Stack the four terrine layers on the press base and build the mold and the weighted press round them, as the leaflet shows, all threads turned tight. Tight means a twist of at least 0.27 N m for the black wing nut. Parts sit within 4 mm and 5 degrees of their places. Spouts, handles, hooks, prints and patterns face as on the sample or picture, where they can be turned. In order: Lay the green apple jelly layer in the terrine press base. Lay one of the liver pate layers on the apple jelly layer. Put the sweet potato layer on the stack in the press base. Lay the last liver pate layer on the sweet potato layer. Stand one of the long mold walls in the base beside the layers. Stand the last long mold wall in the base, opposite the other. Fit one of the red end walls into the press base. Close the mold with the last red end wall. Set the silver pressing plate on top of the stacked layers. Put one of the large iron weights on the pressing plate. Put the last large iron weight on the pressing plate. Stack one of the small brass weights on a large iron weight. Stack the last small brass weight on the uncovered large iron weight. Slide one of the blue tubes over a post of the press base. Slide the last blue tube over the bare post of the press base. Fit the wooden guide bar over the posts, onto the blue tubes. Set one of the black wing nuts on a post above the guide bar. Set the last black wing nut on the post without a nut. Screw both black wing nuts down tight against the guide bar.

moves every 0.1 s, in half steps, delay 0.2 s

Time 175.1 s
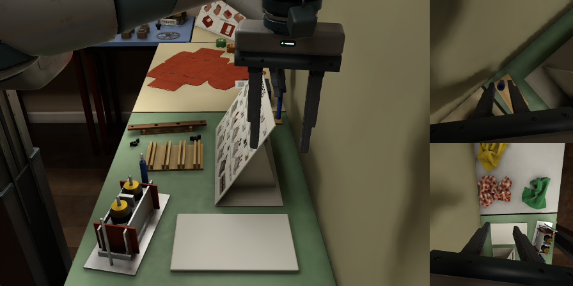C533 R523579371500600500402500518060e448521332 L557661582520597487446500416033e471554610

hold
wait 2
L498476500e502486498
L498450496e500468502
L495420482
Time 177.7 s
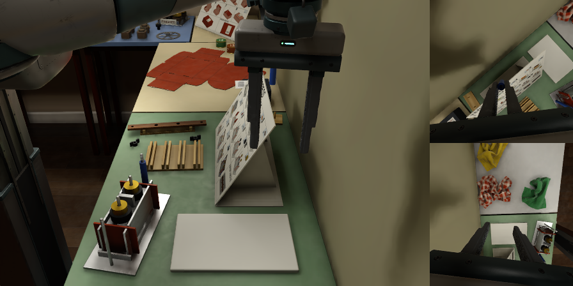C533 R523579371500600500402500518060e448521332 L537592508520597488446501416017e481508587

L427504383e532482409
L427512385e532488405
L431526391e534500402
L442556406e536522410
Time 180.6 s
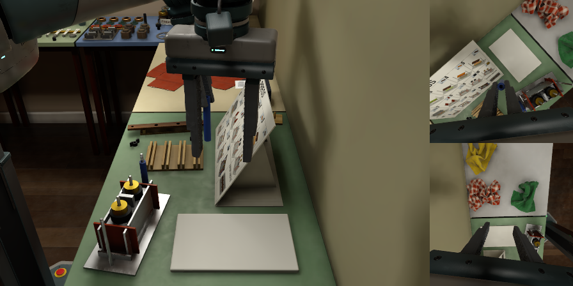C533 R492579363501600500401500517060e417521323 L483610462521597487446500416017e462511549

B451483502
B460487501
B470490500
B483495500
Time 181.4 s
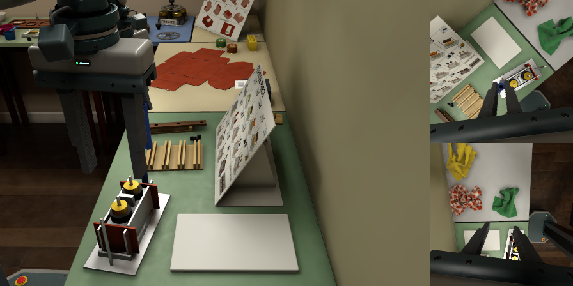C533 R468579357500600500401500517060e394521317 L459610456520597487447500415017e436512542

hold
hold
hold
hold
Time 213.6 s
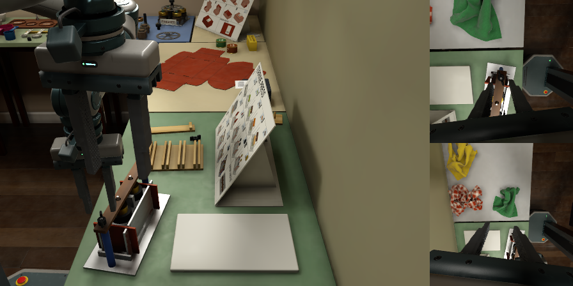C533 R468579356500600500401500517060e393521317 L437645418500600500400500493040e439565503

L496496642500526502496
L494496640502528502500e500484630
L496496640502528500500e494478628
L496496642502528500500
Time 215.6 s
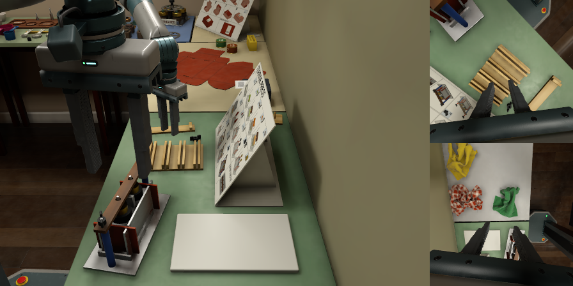C533 R468579357500600500401500517060e393521317 L466667527499600499427500568036e418562587

L565554600502526498500
L550550576500520498500e506526484
L532544549500514498500
L513528524
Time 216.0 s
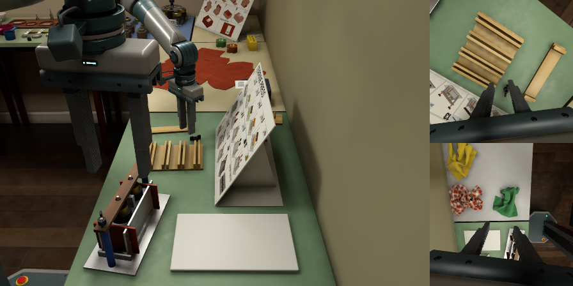C533 R468579357500600500401500517060e393521317 L477675542499600500437500577036e417567587

hold
hold
hold
hold
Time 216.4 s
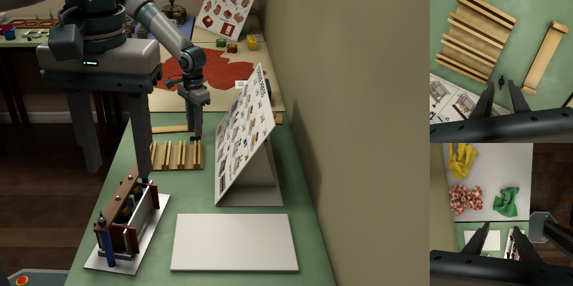C533 R468579357500600500401500517060e393521317 L480680547500600500440500580036e417569586

hold
hold
L500498498
hold
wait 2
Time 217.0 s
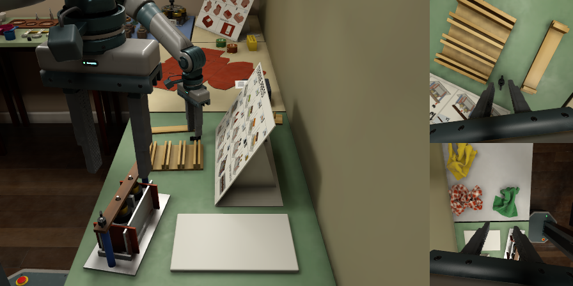C533 R468579357500600500401500517060e393521317 L480680547500600500440500580036e417569586

L498522500500498500500
L496544502
L496546502
L498530502500498500500
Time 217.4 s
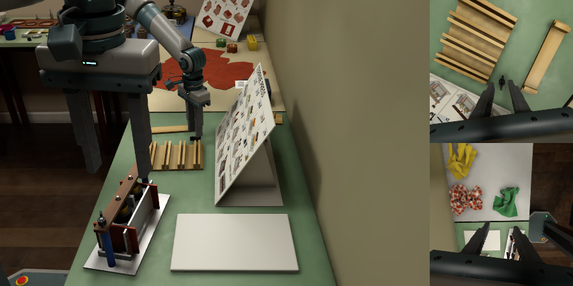C533 R468579357500600500401500517060e393521317 L480685547500600500439500580036e418571585

hold
hold
hold
L496498500500500500477
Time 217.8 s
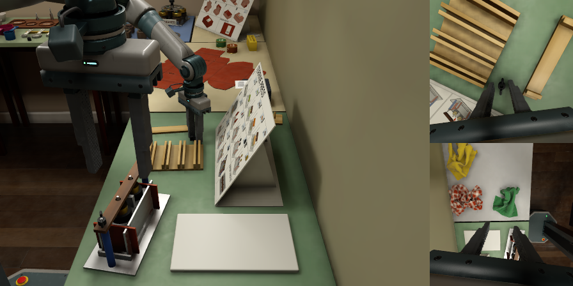C533 R468579357500600500401500517060e393521317 L480687547500600500439500579036e418573583

hold
hold
hold
hold
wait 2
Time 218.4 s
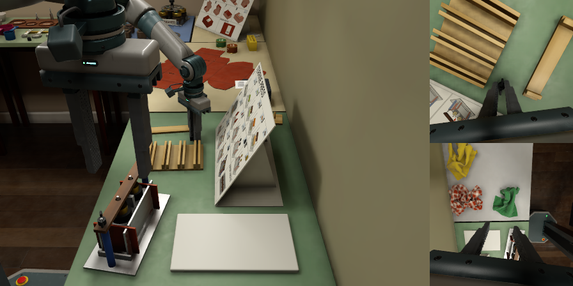C533 R468579357500600500401500517060e393521317 L480687547500600500439500579016e418573583

R488514514500498500497 L498478502
R481530529500496500500 L498456500500498500500
R467556549500494500497 L498424496500490498500
R458574563500492500500 L494408490500478500500e501450520
R450588574500492500497 L485418470500466500500e504454512
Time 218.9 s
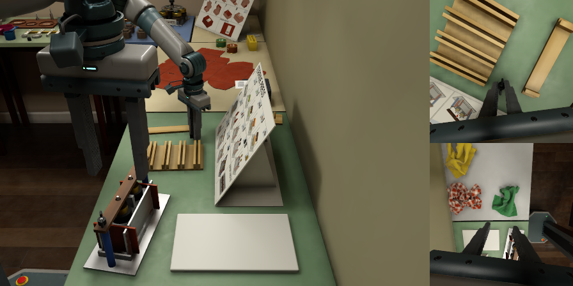C533 R466584361500600500401500515054e393523316 L480681547500600500437500578016e417570586

R448594578500490500500 L478438449500460502500
R450596580500490500497 L472456425500456502500
R450596580502490500500 L469462413500456502500
R450596580502490500497e531534519 L465464407500456500500
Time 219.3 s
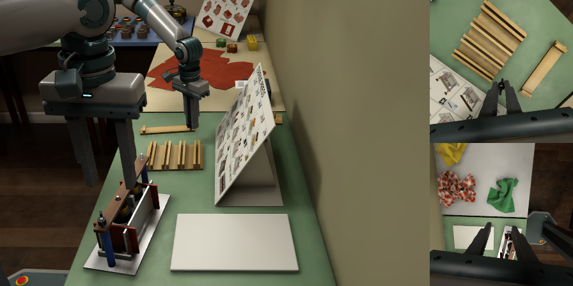C533 R457602375500600499400500509048e395529316 L476669537500600500420500560016e418563587

R448594580502490500500 L463464405500456500500
R446594582500490500497 L463462405500454500500
R446594582500490500500 L465462405500454500500e529492461
R448594580500490500497 L465462405498454500500e533490455
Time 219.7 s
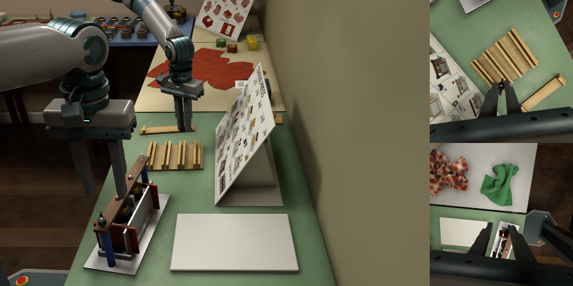C533 R450616387500600500400500504042e400535320 L471664523500600500408500540016e421562583

R450594580502490500500 L465464405498454500500
R452590576502490500500 L463464407500454502500
R454586569502492500500 L463464407500454502500
R467572549502494500500e533542539 L465462405500456500500
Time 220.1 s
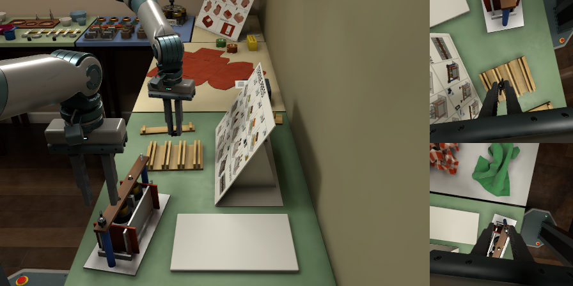C533 R442633401500600499400500498039e408543326 L466658507500600500401500513016e426560576

R479558529e521536527 L465464405500456500500
R490534510 L465462405500454500500
L465462405498454500500
R498502500 L463464405498454500500
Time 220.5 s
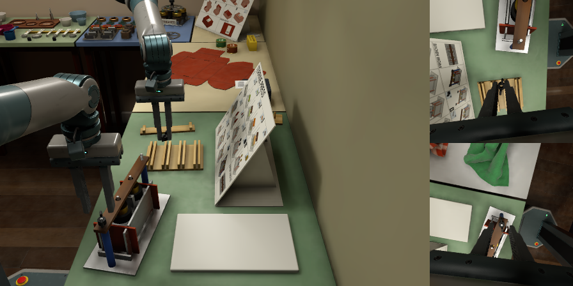C533 R437644407500600500400500495039e412550331 L459651488500600500401500483016e431560567

L463464405498456500500e528496431
L465464409500456500500e528494425
L467468417500458500500e526492425
L474486437500468500500e516504443
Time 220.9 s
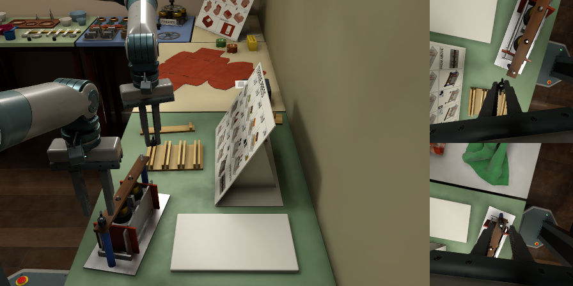C533 R437645407500600500400500495039e411550331 L454645472500600500409500458016e436559555

L483504461498480500500
L491510482
L496508496
hold
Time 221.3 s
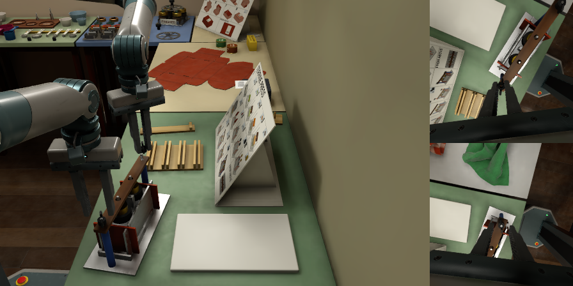C533 R438645407500600500400500495039e411550331 L451645465500600500415500447016e438560548

L498500502500500500500
hold
L496498502
L492498510
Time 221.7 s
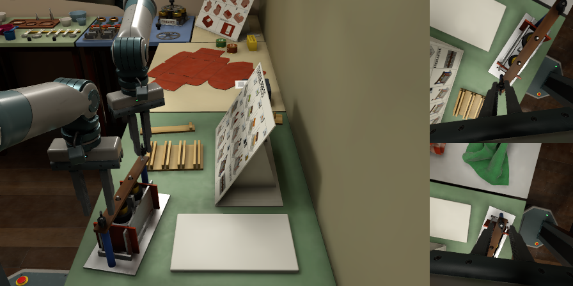C533 R438645407500600500400500495039e411550331 L451645465500600499415500447016e438560548

L489500518502500500500
L487502524
L487508522
L490518514
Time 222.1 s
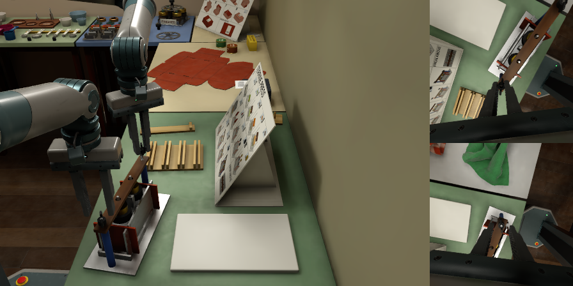C533 R437645407500600500400500495039e411550331 L450645468500600500415500447016e438560549

L494526506
L496520502
hold
L498502502
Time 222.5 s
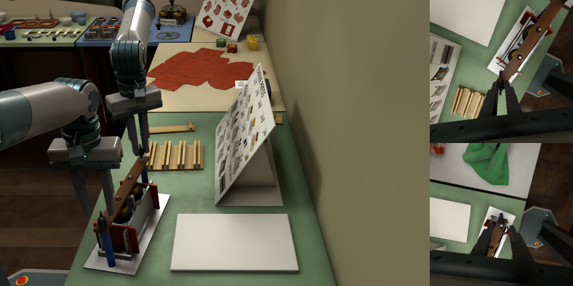C533 R438645407500600500400500495039e411550331 L449649469500600501415500447016e437563551

hold
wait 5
L496504504
L496508504
L498510502
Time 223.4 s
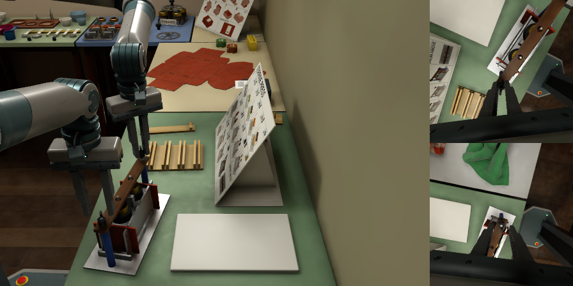C533 R438645407500600500400500495039e411550331 L449650469500600500415500447016e437563551

L498508502
L498506502
L498502502500500500524
L498500502
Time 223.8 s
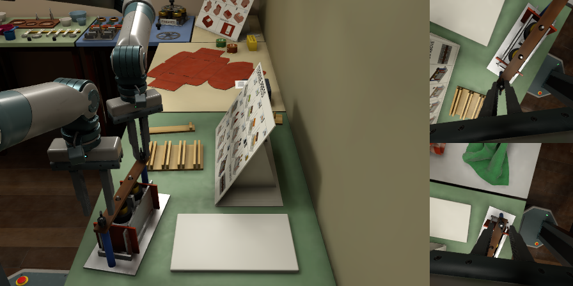C533 R438645407500600500400500495039e411550331 L449652469500600500415500447016e437564551

hold
hold
hold
hold
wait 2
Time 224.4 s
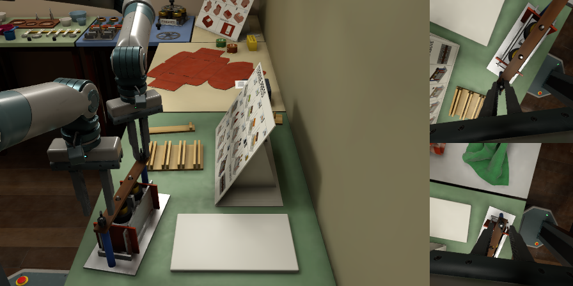C533 R438645407500600500400500495039e411550331 L449652469500600500415500447040e437564551

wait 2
R496522502
R496542500
R496546500
R496530496 L500498498
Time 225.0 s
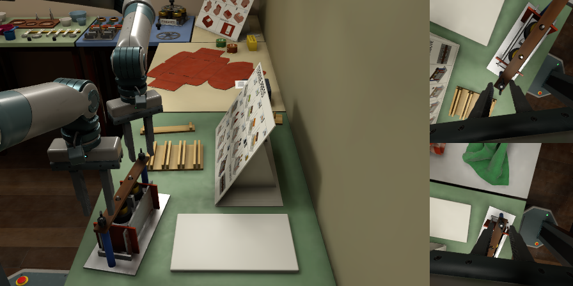C533 R437648407500600500400500495039e412552331 L449652469500600500415500447040e437564551

R491512478 L501498478
R483504461 L503498458
R471498455 L494498444
R459498461 L480498447
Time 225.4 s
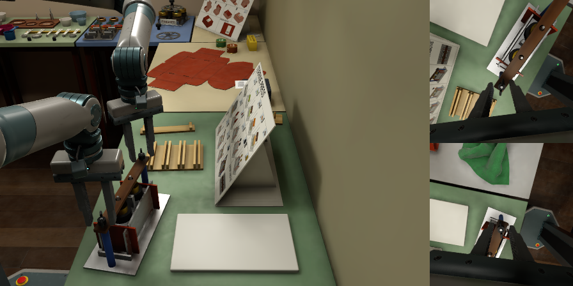C533 R437652405500600500400500495039e409554329 L450652468500600500415500447040e437565548

R452498485e484498485 L465498463
R448498508 L452498485e502504490
R455498535 L446498512e498498512
R466498553 L447498534
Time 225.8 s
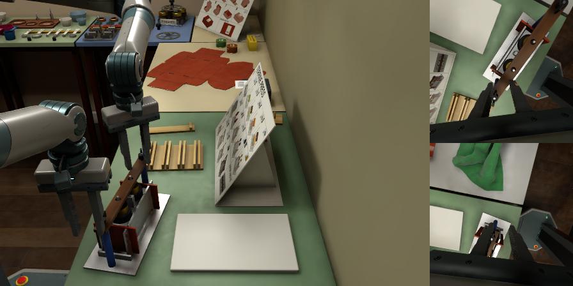C533 R430652400500600501400501495039e405554325 L445652459500600501415500447040e439566541

R484498567 L458498551
R502498568 L470498559
R520498559 L490498562
R535498543 L512498556
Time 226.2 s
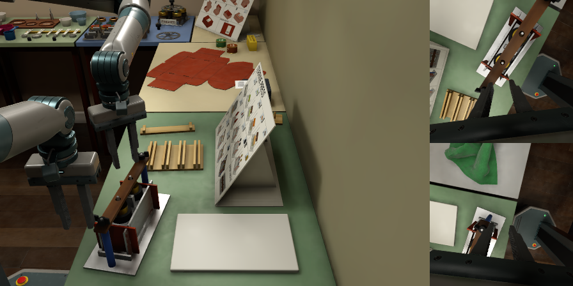C533 R426652408500600500400500495039e411556331 L438652464500600500415500447040e437566548

R545498517500500500500 L531498537
R548498493 L545498519
R541498469 L552498492500500500500
R530498451 L551498472
